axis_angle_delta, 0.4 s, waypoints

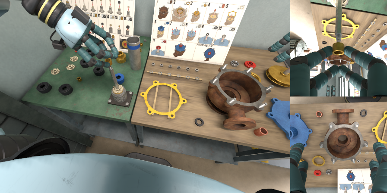R 402 -299 1120, 0 0 -100, 0 100 0, 112, tips 19 -66 131, 19 66 131, -19 66 131, -19 -66 131. L 375 172 1058, 11 -63 -77, 98 17 0, 15, tips 19 15 131, 19 -16 131, -19 -6 128, -19 7 128. Base. Camera 120 14 1289, 52 11 -85, 21 -98 0

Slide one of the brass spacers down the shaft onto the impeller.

right position: 0.0 0.0 0.0; index: 0.0 0.0 0.0
left position: 0.0 0.0 -6.7; gripper: 0.0; thumb: 0.0 -0.8 -0.3; index: 0.0 1.4 -0.5; middle: 0.0 0.4 -0.2; ring: 0.0 -0.4 -0.2
base: 0.0 0.0 0.0
